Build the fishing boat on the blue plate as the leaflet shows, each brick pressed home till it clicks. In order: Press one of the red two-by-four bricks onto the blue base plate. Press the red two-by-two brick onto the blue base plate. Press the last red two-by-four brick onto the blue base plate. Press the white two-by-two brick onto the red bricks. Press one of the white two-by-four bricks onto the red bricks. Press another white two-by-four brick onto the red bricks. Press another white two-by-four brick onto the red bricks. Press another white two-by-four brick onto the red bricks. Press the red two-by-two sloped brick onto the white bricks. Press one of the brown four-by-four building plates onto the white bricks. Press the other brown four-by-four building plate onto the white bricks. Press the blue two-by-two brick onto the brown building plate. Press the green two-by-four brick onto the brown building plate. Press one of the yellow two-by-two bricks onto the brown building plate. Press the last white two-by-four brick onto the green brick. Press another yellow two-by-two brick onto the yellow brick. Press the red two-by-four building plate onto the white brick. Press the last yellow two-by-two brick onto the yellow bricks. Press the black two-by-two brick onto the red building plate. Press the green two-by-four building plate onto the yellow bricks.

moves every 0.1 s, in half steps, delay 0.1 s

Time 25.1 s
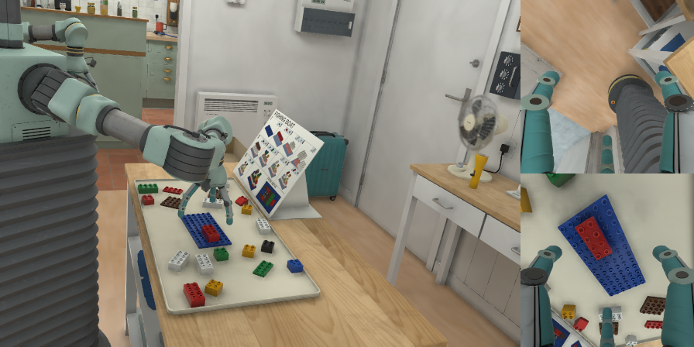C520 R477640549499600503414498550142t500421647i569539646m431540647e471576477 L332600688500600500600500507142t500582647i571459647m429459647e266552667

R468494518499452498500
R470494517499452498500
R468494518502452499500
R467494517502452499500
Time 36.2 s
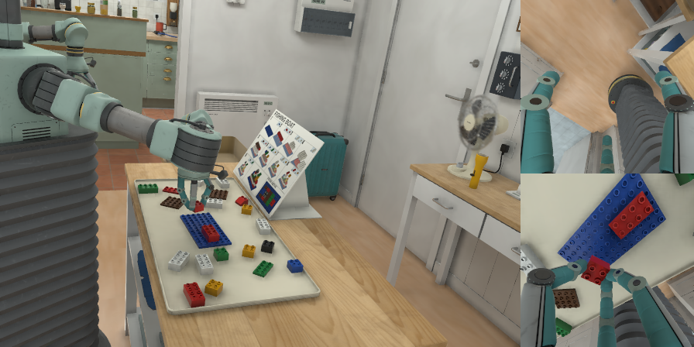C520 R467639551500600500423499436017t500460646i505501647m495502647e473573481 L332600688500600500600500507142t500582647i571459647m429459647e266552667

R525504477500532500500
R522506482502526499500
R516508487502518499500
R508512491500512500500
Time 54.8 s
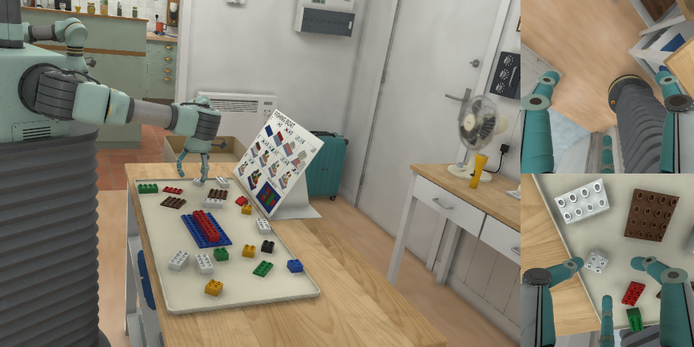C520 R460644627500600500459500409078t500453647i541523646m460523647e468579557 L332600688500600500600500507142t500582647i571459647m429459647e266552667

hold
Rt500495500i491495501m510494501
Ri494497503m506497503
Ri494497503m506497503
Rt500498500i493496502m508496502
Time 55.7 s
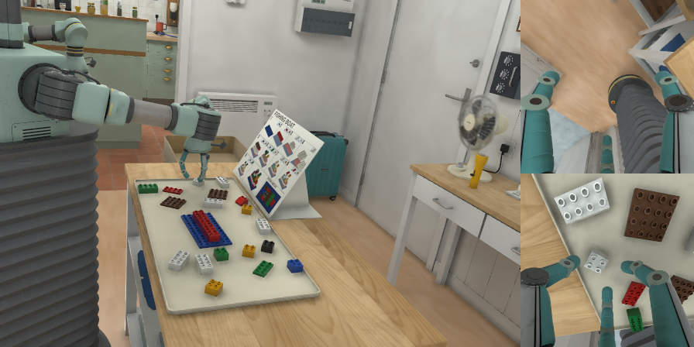C520 R460644627500600500459500409058t500448647i526515650m475514649e468579557 L332600688500600500600500507142t500582647i571459647m429459647e266552667

Ri489493498m511494498
Ri491494498
Rm505497499
hold
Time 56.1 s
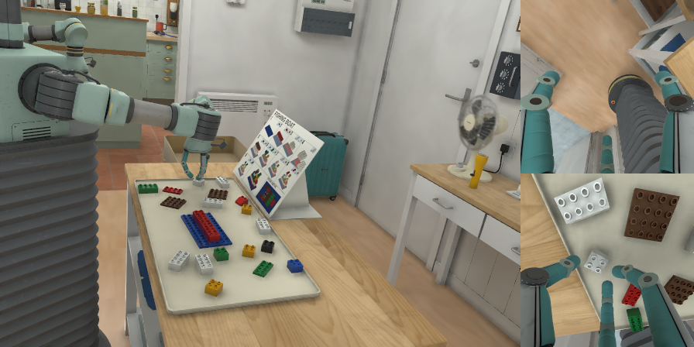C520 R460644627500600500459500409040t500448647i514508648m487508647e468579557 L332600688500600500600500507142t500582647i571459647m429459647e266552667

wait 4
R502498496
hold
hold
R502516496
R502532496
R500540497
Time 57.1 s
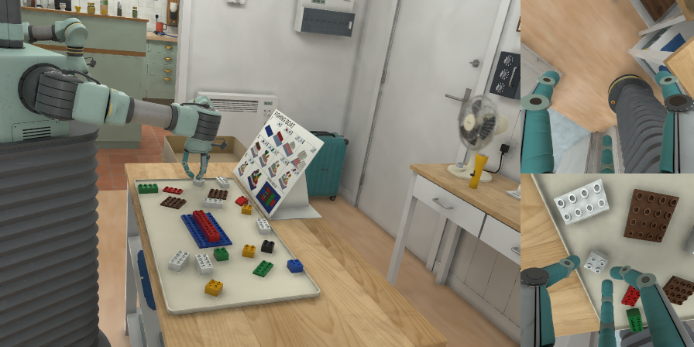C520 R460645627500600500459500409037t500448647i512506647m488507647e468579557 L332600688500600500600500507142t500582647i571459647m429459647e266552667

R500534497
hold
hold
R500500497
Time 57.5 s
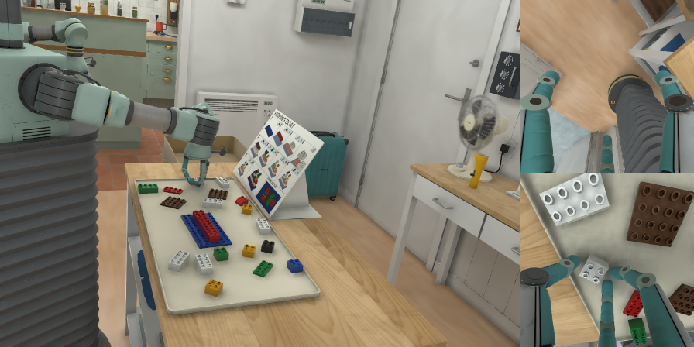C520 R460651627500600500459500409037t500448647i512506647m488507647e467583557 L332600688500600500600500507142t500582647i571459647m429459647e266552667

R500498497
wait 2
Rt500505500i495497500m505497500
hold
Rt500505500i494497500m505497500
Rt500505500i494497500m505497500
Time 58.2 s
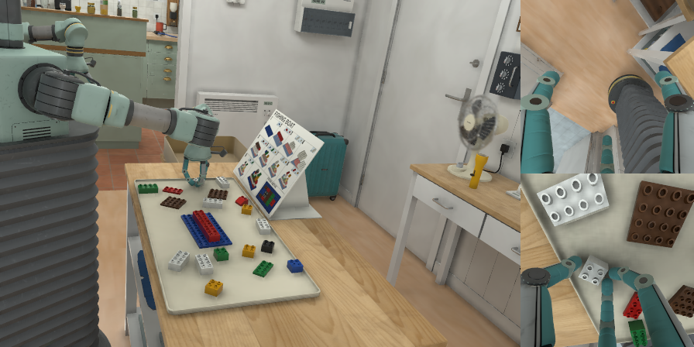C520 R460652627500600500459500409030t500451647i509505647m491505647e467583557 L332600688500600500600500507142t500582647i571459647m429459647e266552667

Rt500505500
Rt500505500i496498499
Rt500505500
Rt500504499i491496495m509496495
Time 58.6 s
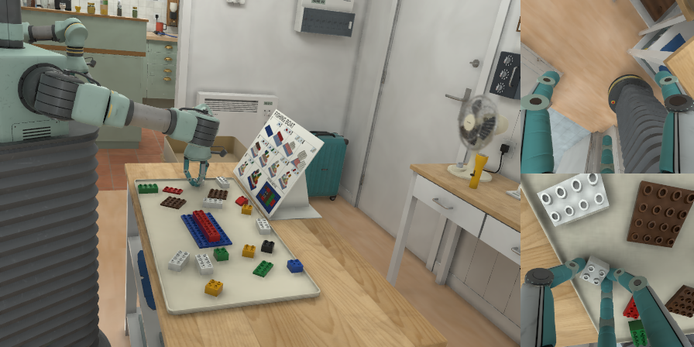C520 R460651627500600500459500409023t500457647i506503648m493503648e467583557 L332600688500600500600500507142t500582647i571459647m429459647e266552667

Rt500514496i480489486m520489486
Rt500523493i470484476m529484476
Rt500526492i468483472m532483472
Ri468483472m532483472
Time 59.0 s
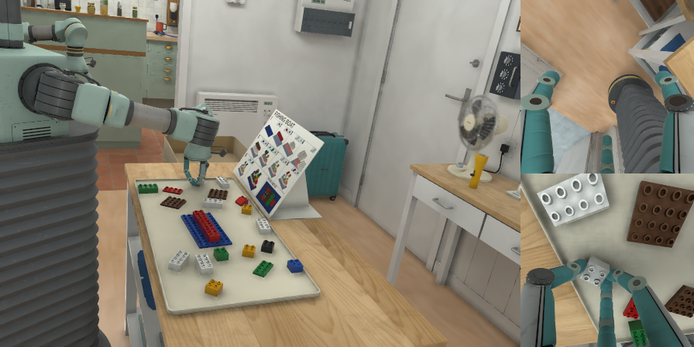C520 R460651627500600500459500409018t500459646i505501647m495501647e467583557 L332600688500600500600500507142t500582647i571459647m429459647e266552667

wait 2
R501478492
R503458482500502500500
R510444456500508500500
R516446425500516500500
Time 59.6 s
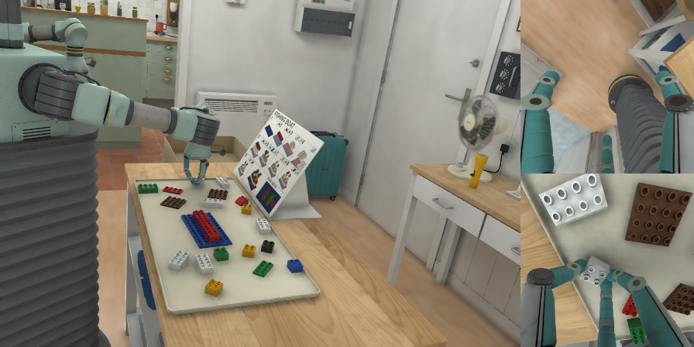C520 R460648626500600500459500409018t500460646i505501647m495501647e469580555 L332600688500600500600500507142t500582647i571459647m429459647e266552667

R523458391500522500500
R528468369498526501500
R530478359498530501500
R530482357498530501500
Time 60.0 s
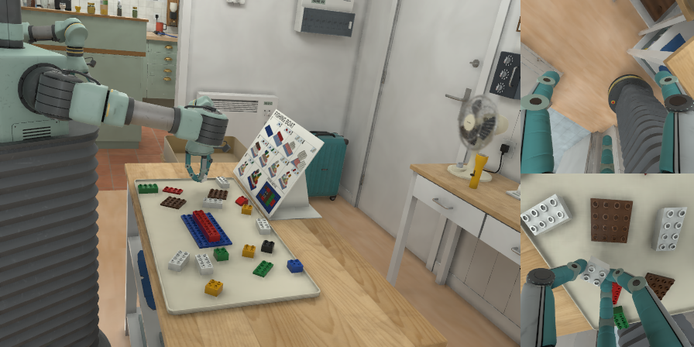C520 R464641608500600500448500415018t500460646i505501647m495501647e476577536 L332600688500600500600500507142t500582647i571459647m429459647e266552667

R530486357498530501500
R530490357498530501500
R530492357498530501500
R530494357498530501500
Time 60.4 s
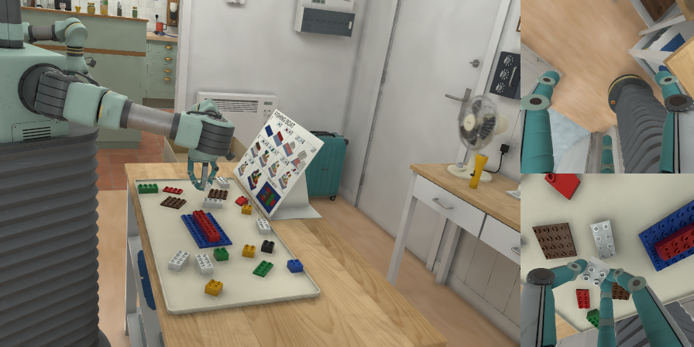C520 R468639588500600500435500424018t500460646i505501647m495501647e479576518 L332600688500600500600500507142t500582647i571459647m429459647e266552667

R530494357500530500500
R530496357500530500500
R530498357498530501500
R530500359498530501500
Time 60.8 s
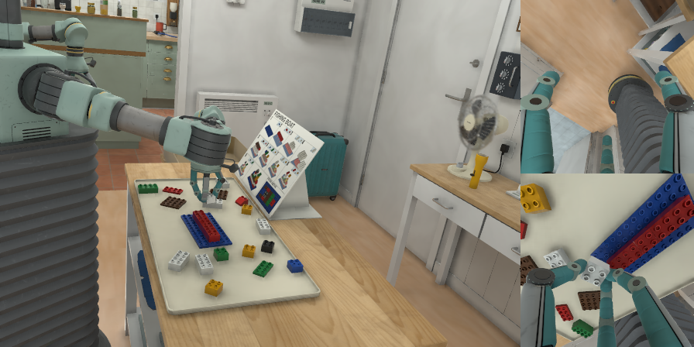C520 R473639564500600500423500436018t500460646i505501647m495501647e477574494 L332600688500600500600500507142t500582647i571459647m429459647e266552667

R528502369497528500500
R523502383497526500500
R519504402497520500500
R515506423500516500500
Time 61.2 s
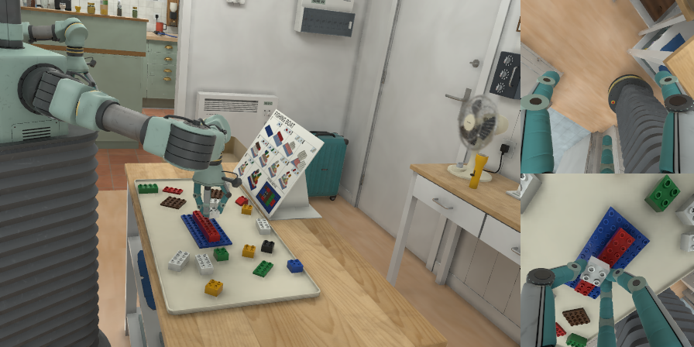C520 R478639542499600499413499450018t500460646i505501647m495501647e470569473 L332600688500600500600500507142t500582647i571459647m429459647e266552667

R511510447500510500500
R506512467500508500500
R502512483
R501512492
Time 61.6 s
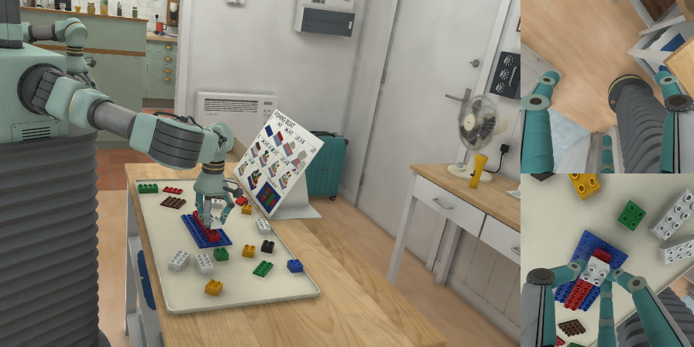C520 R480641531499600499410499457018t500460646i505501647m495501647e466566465 L332600688500600500600500507142t500582647i571459647m429459647e266552667

hold
hold
hold
hold
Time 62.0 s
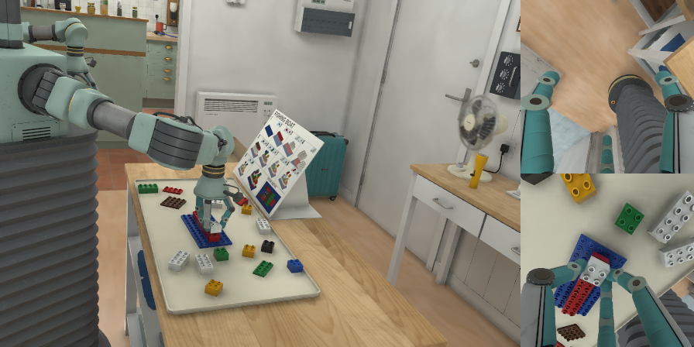C520 R481643530499600498409499458018t500460646i505501647m495501647e465566465 L332600688500600500600500507142t500582647i571459647m429459647e266552667

hold
R498498501
R497498503
hold
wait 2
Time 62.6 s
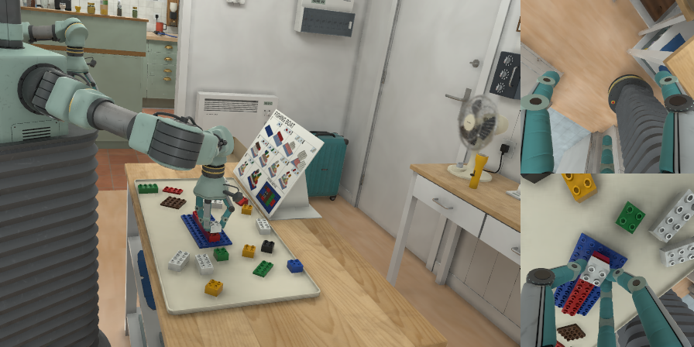C520 R480643531499600498409499458018t500460646i505501647m495501647e466566465 L332600688500600500600500507142t500582647i571459647m429459647e266552667

R497502500
R497506500
R497510500
R497510500
hold
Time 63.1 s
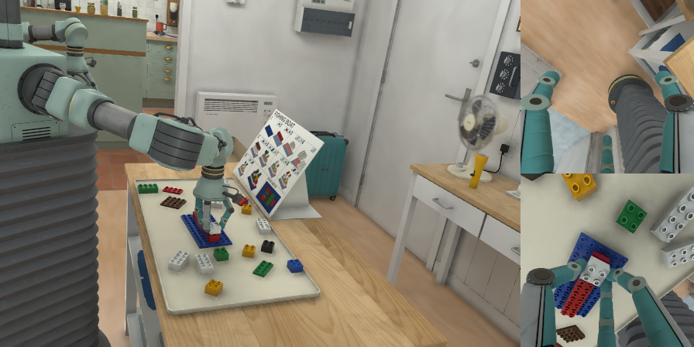C520 R480644531499600498409499458018t500460646i505501647m495501647e466566465 L332600688500600500600500507142t500582647i571459647m429459647e266552667

hold
hold
R499502498500500500500
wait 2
R497502497
R498502494500500500500
hold
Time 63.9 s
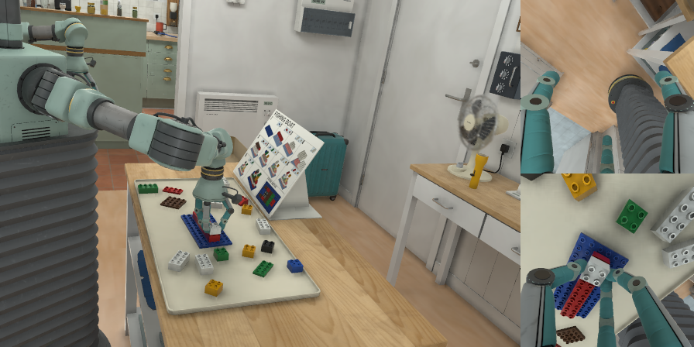C520 R480644531500600499409499458018t500460646i505501647m495501647e466566465 L332600688500600500600500507142t500582647i571459647m429459647e266552667

hold
R496508495
R497516497498500501500
R496524495497500503500
R498528494497500505500
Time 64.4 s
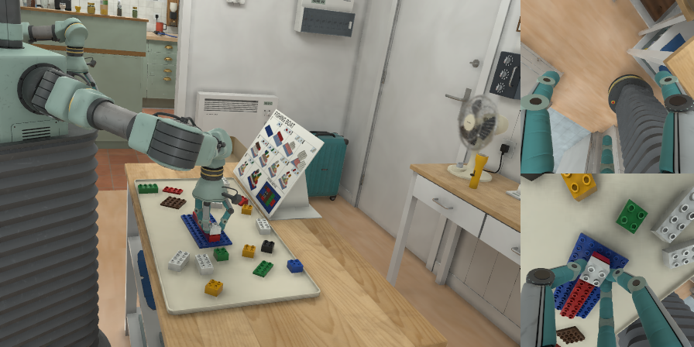C520 R480645531500600499409500458018t500460646i505501647m495501647e466566465 L332600688500600500600500507142t500582647i571459647m429459647e266552667

R498528494
hold
hold
R497526493
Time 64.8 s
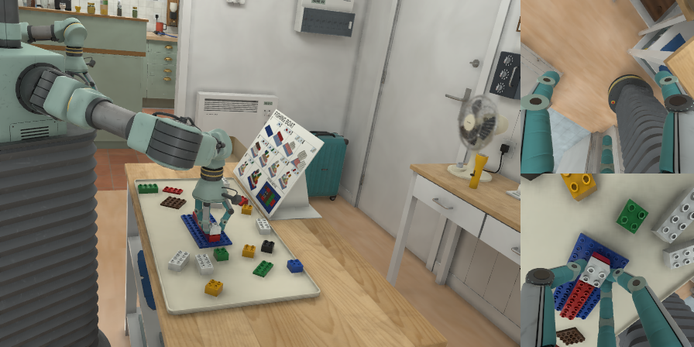C520 R480645531500600499409500458017t500460646i505501647m495501647e466567465 L332600688500600500600500507142t500582647i571459647m429459647e266552667

hold
hold
R498514494498500501500
R497504497500500500500
R502502499
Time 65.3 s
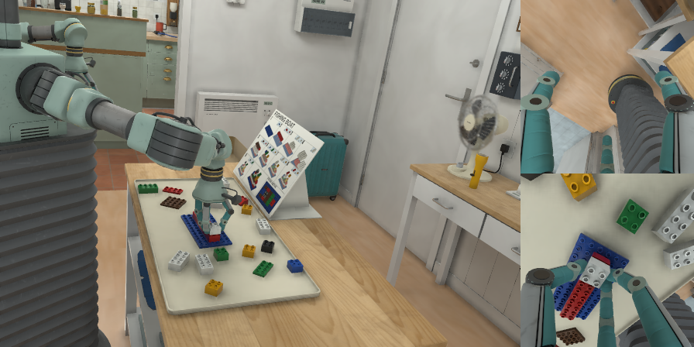C520 R480645531501600499409500458017t500460646i504501647m495501647e466567465 L332600688500600500600500507142t500582647i571459647m429459647e266552667

R503502500500500500500
R501504502
R497504503
R494504499
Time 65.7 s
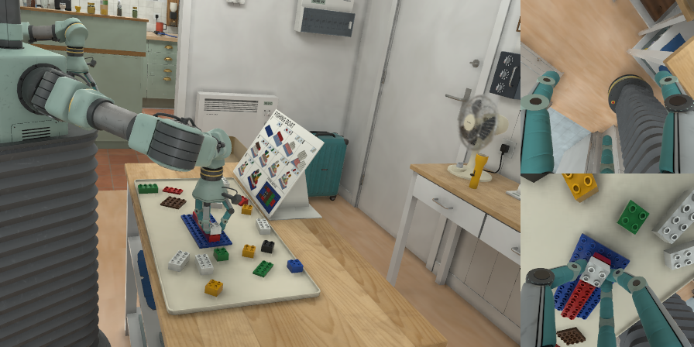C520 R481645531502600499409501458017t500460646i505501647m495501647e466566465 L332600688500600500600500507142t500582647i571459647m429459647e266552667

R493504498
R493504495
R494504492
R497504493
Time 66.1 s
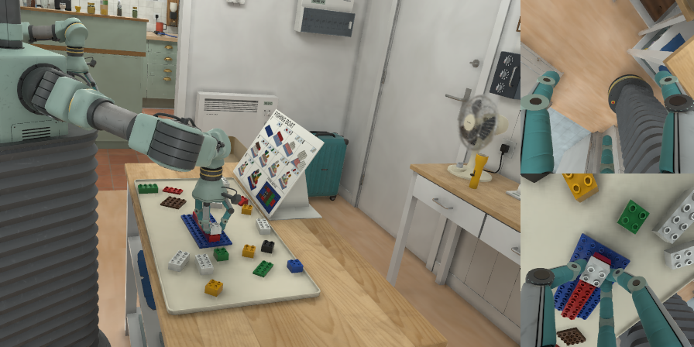C520 R481645531502600499409502458017t500459646i505501647m495501647e466566465 L333600688500600500600500507142t500582647i571459647m429459647e266552667

R498504491
R501506494
R502506496
R503506500498500501500
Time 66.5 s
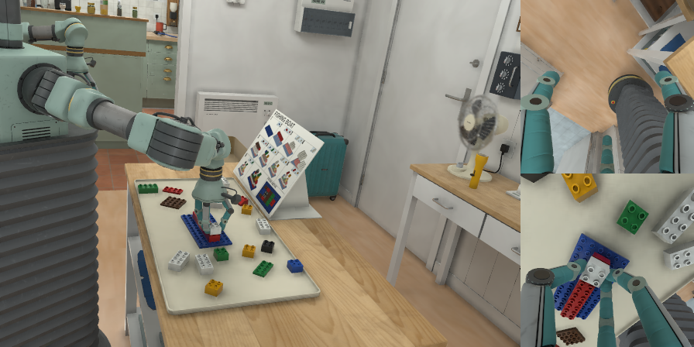C520 R480645531502600500409502458017t500460646i504501647m495501647e465566465 L332600688500600500600500507142t500582647i571459647m429459647e266552667

R501506502
R500506500
R497508497
R497512497t500525492
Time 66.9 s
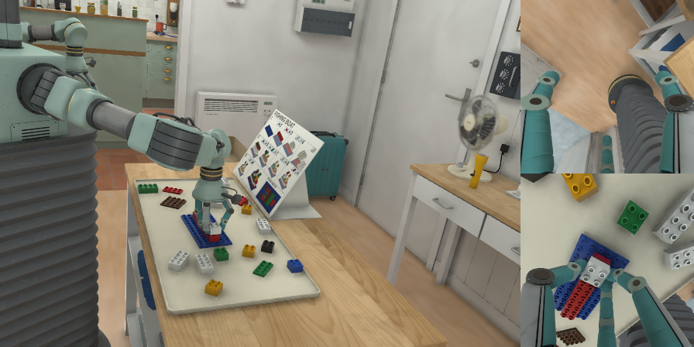C520 R480645531502600499409501458017t500460646i505501647m495501647e466566465 L332600688500600500600500507142t500582647i571459647m429459647e266552667

R496516495500500503500
R496520495498500504500
R496524495497500505500
R497530493
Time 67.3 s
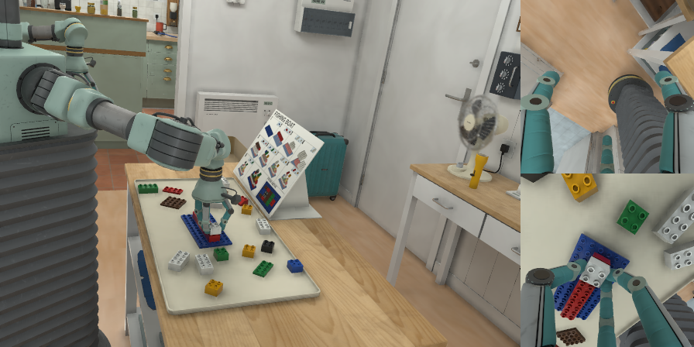C520 R480645531502600499409502458017t500460646i505501647m495501647e466566465 L332600688500600500600500507142t500582647i571459647m429459647e266552667

R497534493495500507500
R497534493
hold
hold
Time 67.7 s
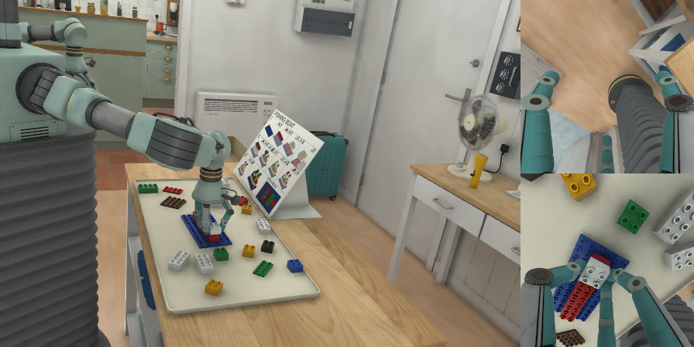C520 R480646531501600499409501458017t500460645i505501647m495501647e466567466 L332600688500600500600500507142t500582647i571459647m429459647e266552667

hold
R496514495498500501500
R497504497500500500500
R496502498500500500500
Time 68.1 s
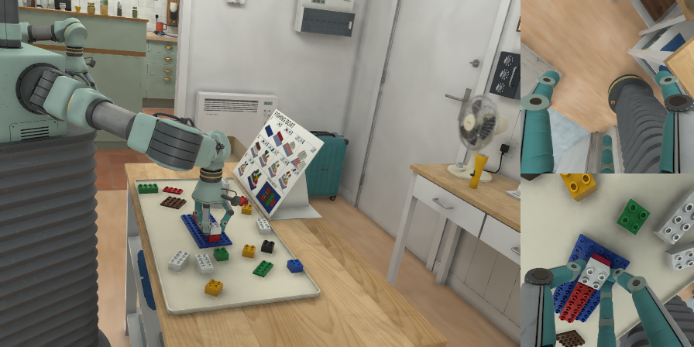C520 R480646531502600499409501458017t500459645i505501647m495501647e466567466 L332600688500600500600500507142t500582647i571459647m429459647e266552667

hold
hold
hold
hold
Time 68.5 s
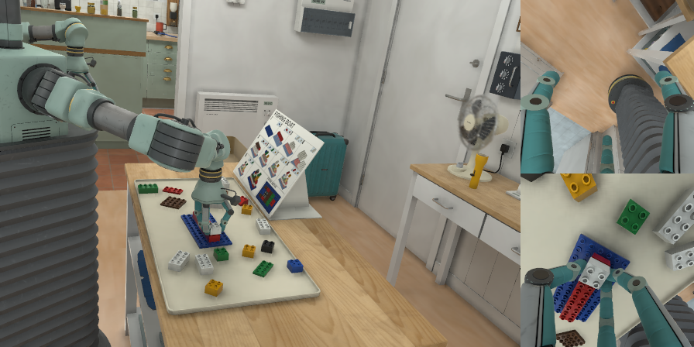C520 R480646531503600499409502458017t500459645i505501647m495501647e466567465 L332600688500600500600500507142t500582647i571459647m429459647e266552667

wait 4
R497502497
hold
R497500497
R495498497
R495500497500500500500
R496498498
R497496500
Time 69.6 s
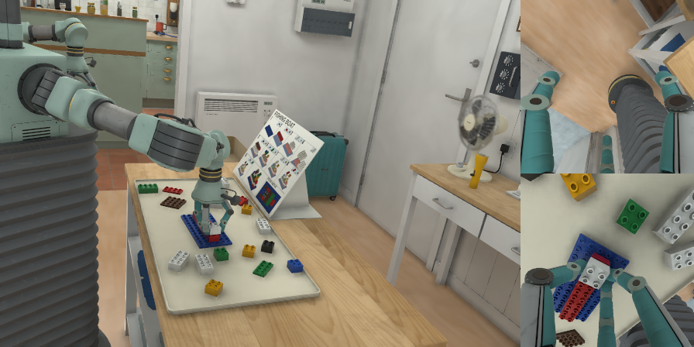C520 R480646531502600499409501458017t500459645i505501647m495501647e466567465 L332600688500600500600500507142t500582647i571459647m429459647e266552667

R497498500
R497500500
R499504498
R499506498
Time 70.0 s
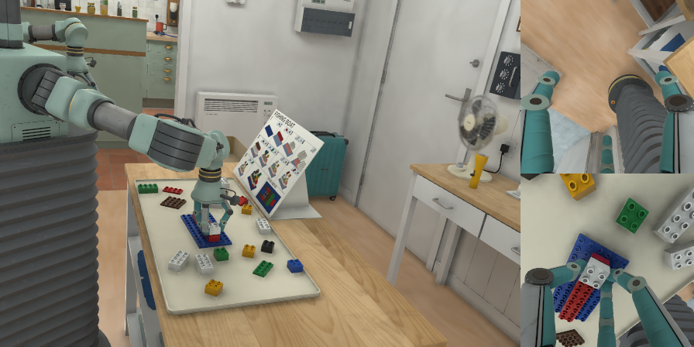C520 R480646531502600499409502458017t500460645i505501647m495501647e466567465 L332600688500600500600500507142t500582647i571459647m429459647e266552667

R499508498
R499508498
R499508498
R499510498
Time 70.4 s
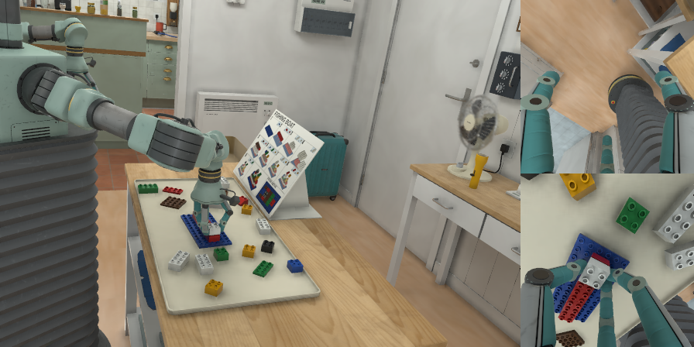C520 R480646531503600499409502458017t500460645i505501647m495501647e466567465 L332600688500600500600500507142t500582647i571459647m429459647e266552667

R500510497
R500510497500500500500
R500508497500500497500
R499510498
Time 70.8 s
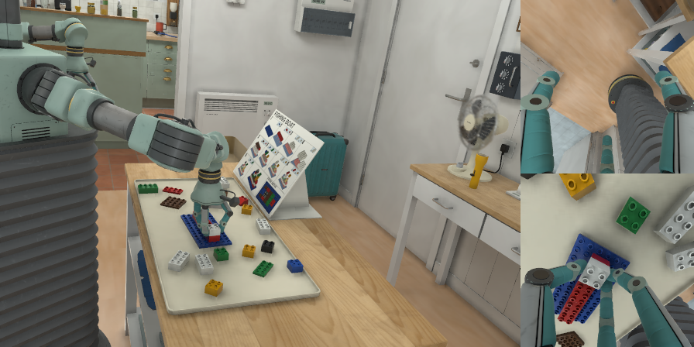C520 R480647531503600499409502458017t500460645i505501647m495501647e466567465 L332600688500600500600500507142t500582647i571459647m429459647e266552667

R500512497
R500514497
R500516497500500500500
R500518497
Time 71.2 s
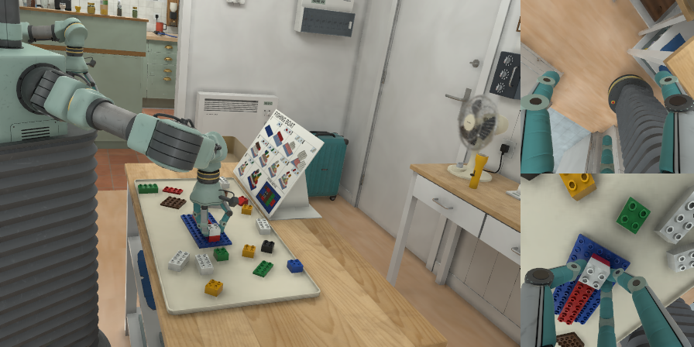C520 R480647531505600500409504458017t500460645i505501647m495501647e466567465 L332600688500600500600500507142t500582647i571459647m429459647e266552667

R499520496
R499522496
R499522496500500500500
R499524496502500499500
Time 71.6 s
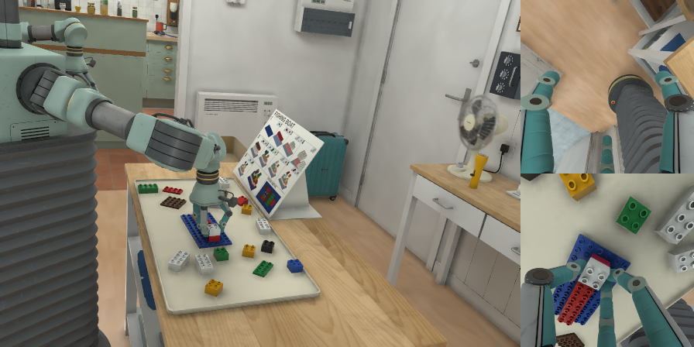C520 R480648531506600500409505458017t500459645i505501647m495501647e465567465 L332600688500600500600500507142t500582647i571459647m429459647e266552667

R501526494500500497500
R501526494502500496500
R501526494502500496500
R501526494502500496500
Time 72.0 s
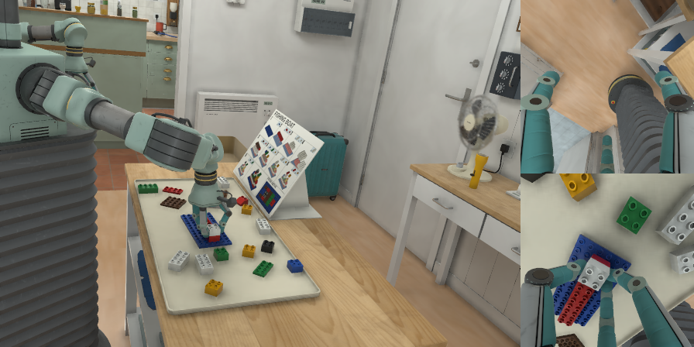C520 R480648531509600501409509459017t500459645i505501647m495502647e465567464 L332600688500600500600500507142t500582647i571459647m429459647e266552667

R501526494501500494500
R501526494501498494500
R501526494502498493500
R502524496
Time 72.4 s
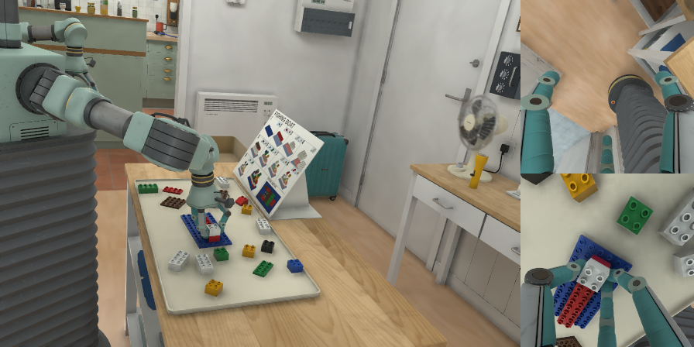C520 R480649531514599503410514459018t500459645i504502647m495502647e464566463 L332600688500600500600500507142t500582647i571459647m429459647e266552667

R502524496
R502520496500500500500
R503524497
R505526496500500503500
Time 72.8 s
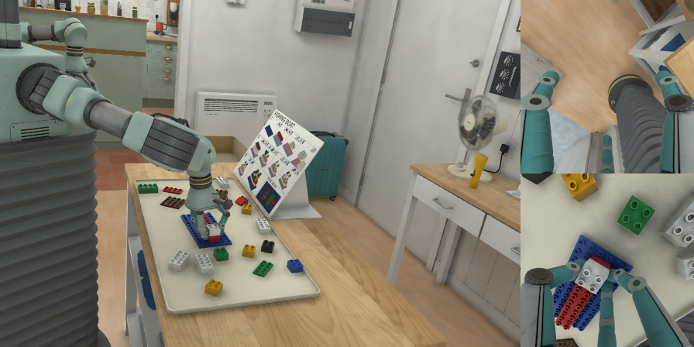C520 R480650531516599504411516458018t500459645i504502647m495502647e464566463 L332600688500600500600500507142t500582647i571459647m429459647e266552667

R505526496498500504500
R503528495497500505500
R503500497500500500500
hold
